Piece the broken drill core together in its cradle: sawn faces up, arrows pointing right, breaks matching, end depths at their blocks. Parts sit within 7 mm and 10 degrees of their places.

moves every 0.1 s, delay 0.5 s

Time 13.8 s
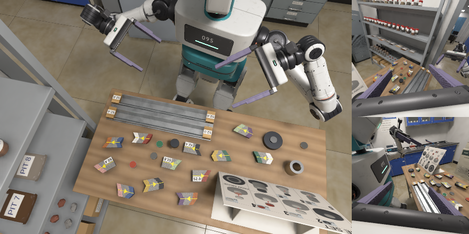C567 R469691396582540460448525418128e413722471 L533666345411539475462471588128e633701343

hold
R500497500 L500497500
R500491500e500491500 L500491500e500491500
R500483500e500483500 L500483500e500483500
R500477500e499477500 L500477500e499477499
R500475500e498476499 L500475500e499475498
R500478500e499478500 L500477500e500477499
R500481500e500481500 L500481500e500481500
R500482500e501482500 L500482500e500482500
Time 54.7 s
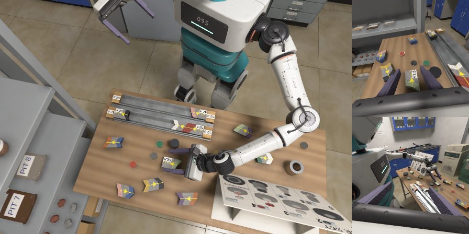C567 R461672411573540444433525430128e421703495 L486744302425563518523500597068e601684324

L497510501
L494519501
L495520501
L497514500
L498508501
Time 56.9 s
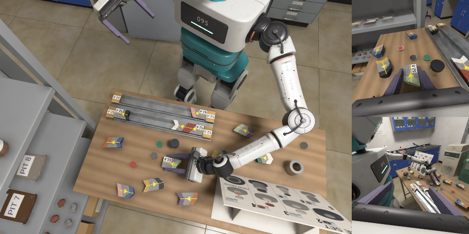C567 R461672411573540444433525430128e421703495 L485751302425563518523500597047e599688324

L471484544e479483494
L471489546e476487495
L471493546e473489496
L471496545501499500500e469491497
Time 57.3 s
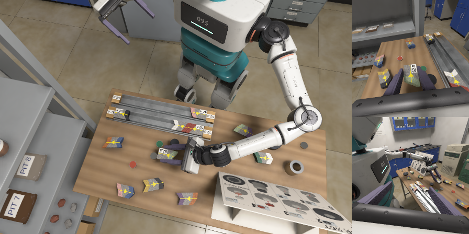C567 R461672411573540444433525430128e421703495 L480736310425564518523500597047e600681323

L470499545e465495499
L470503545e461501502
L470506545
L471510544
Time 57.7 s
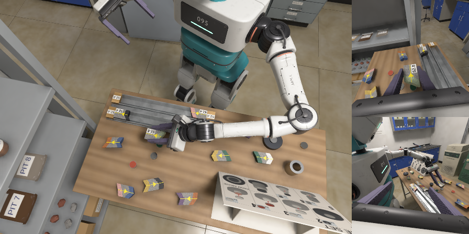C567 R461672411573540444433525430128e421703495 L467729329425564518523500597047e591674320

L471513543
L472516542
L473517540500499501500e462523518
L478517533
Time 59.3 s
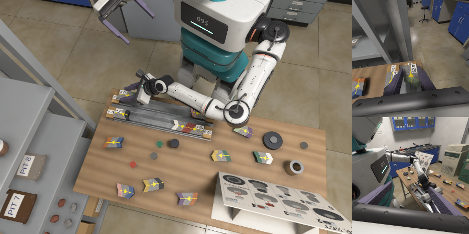C567 R461672411573540444433525430128e421703495 L432741379425563517522500598047e547687330

hold
hold
hold
hold
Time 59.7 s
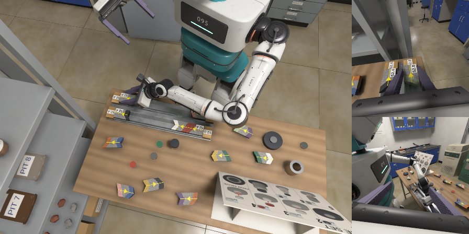C567 R461672411573540444433525430128e421703495 L431749379425563517522500598047e547693332

hold
L501490499e499490497
L504480497
L516477489500501499500
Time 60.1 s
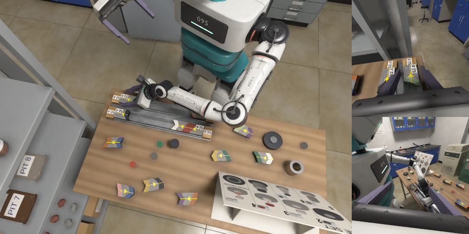C567 R461672411573540444433524430128e421703495 L431751379424563517522500598068e547694333

L528477480500502499500
L537481473500503499500e537473478
L542487471499503498500e542473480
L544490470499503498500e546475484
L546492472500504498500e549476488
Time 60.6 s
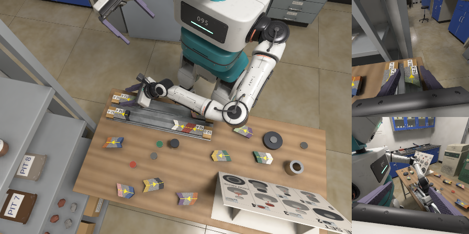C567 R461672411573540444433525430128e421703495 L432746379424563517522500598068e547690331

L548494473500504498500e551476492
L548496474500503498500e550480497
L549497476500503498500e553484501
L551497479500504499500e554489506
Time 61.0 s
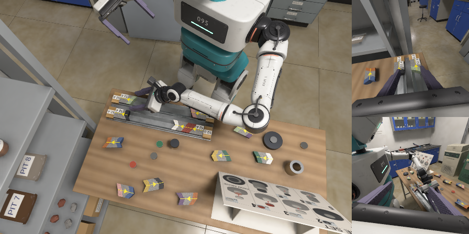C567 R461672411573540444433525430128e421703495 L447738368426565519525500597068e563680322

L551498481499504499500e555497511
L552499483499503498500e556503516
L553501485500503498500e554502520
L554502487500504499500
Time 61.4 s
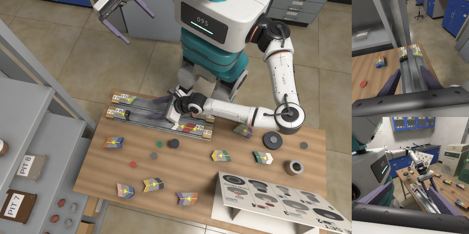C567 R461672411573540444433525430128e421703495 L468735356429567522530500595068e585670319

L554503488500504499500
L555504490500503499500
L555505491500503499500
L555506493500503499500
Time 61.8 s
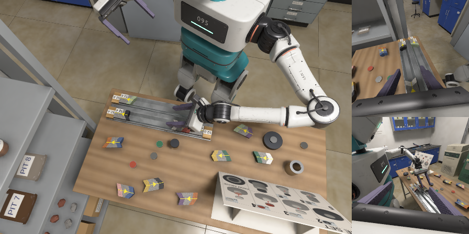C567 R461672411573540444433525430128e421703495 L491734348431568525534501594068e610668324

L555507494500503499500
L555508494500504499500
L555508495500504499500
L555509496500503499500e521499533
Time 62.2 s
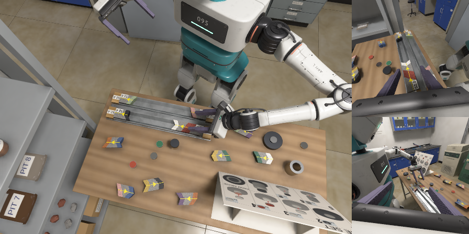C567 R461672411573540444433525430128e421703495 L515735343433569528538500592068e632669338

L554510497500503499500e516500530
L551511497500503499500e513500525
L543510497e508499518
L533509498500502499500e505499512
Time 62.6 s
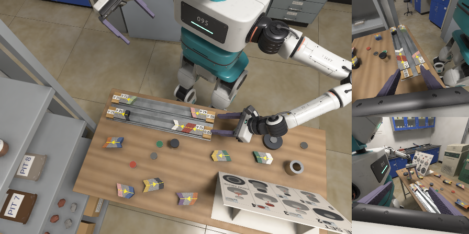C567 R461672411573540444433525430128e421703495 L539737341434569531543501590068e646668354

L519506499e502500505
hold
hold
hold
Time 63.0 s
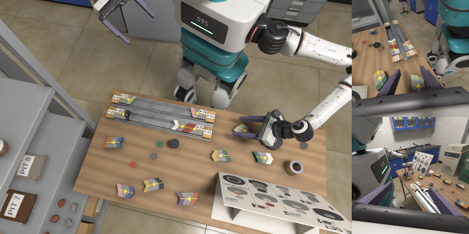C567 R461671411573540444433525430128e421703495 L562741340436569533547501589068e654667368

L497511502
L495521503
L495521502
L497515501
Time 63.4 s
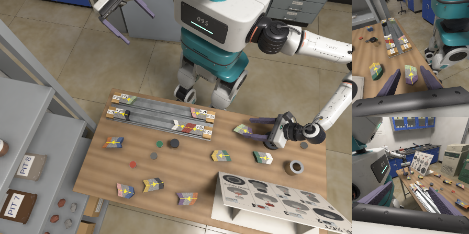C567 R461672411573540444433525430128e421703495 L572743339437569534548500588068e655667372

L499508500
L500503500
hold
hold
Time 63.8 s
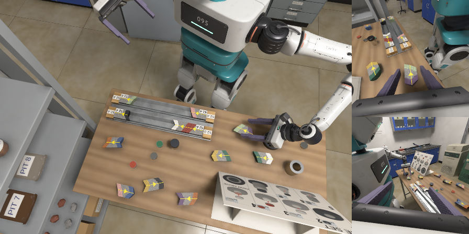C567 R461672411573540444433525430128e421703495 L570748340437570534548500588068e654667369

L500500500500500500467
hold
hold
hold
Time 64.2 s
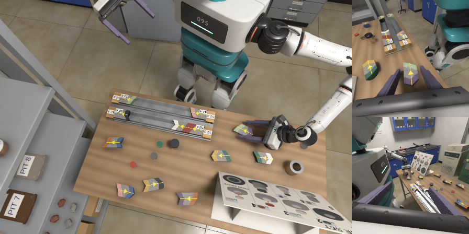C567 R461672411573540444433525430128e421703495 L569752340437570534548500588068e653667367

hold
hold
hold
hold
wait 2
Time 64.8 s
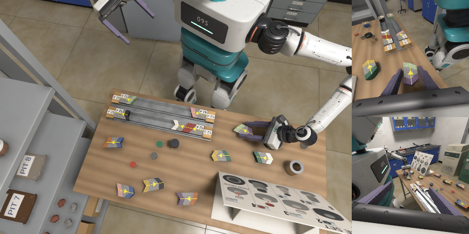C567 R461672411573540444433525430128e421703495 L570752340437570534548500588047e653667367

L500490500
L498480500
L487472500
L474469500501499500500
L461475500501498500500
L453482501500498501500
L449488502500498502500
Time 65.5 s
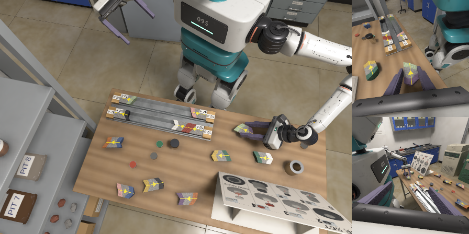C567 R461672411573540444433525430128e421703495 L570749340437570534548500588047e653667368

L448492503501497502500
L447495503501497501500
L447496504500497501500
L447497505500497501500
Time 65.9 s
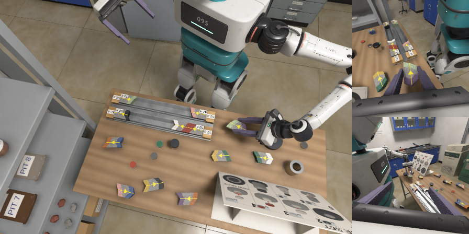C567 R461672411573540444433525430128e421703495 L556738340437570534547499588047e653666366

L448498506500497501500e466503465
L448498508500496502500e464500468
L448499509500496501500e459498469
L449500512500497501500
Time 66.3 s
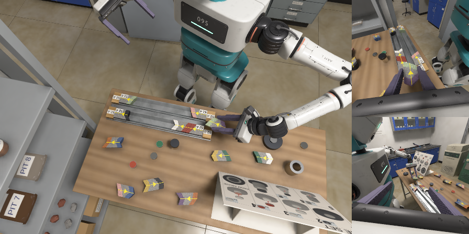C567 R461672411573540444433524430128e421703495 L533735341435569532544499590047e644668351

L450501514500496501500
L451503516499496500500
L451503518499496500500
L452504522500496500500
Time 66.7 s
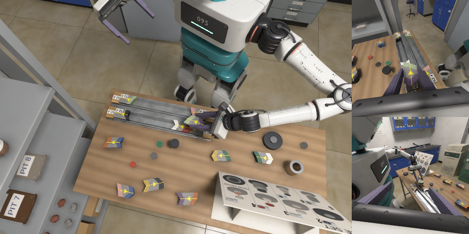C567 R461672411573540444433524430128e421703495 L510734344433568529539499592047e629669336

L454505524500496500500
L456506526499496500500e446510496
L458507527499495499500e446515501
L459507529499495499500e449520505
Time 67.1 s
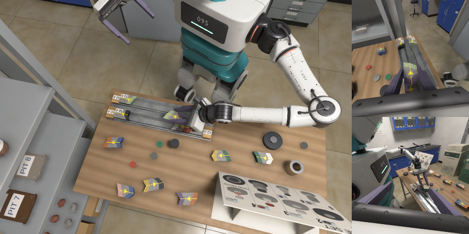C567 R461672411573540444433525430128e421703495 L487735351432568525534500594047e608668324

L461507529500495500500e453522509
L468508525500496500500e460519511
L475507519499497501500e470513510
L487504510e483508507
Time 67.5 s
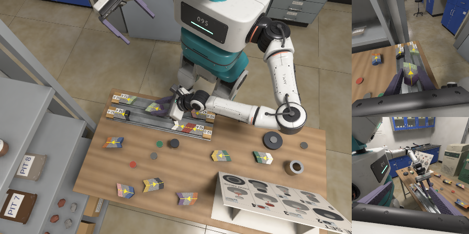C567 R461672411573540444433524430128e421703495 L467738362431569521529500596047e583671319

L496501502e496504502
hold
hold
hold
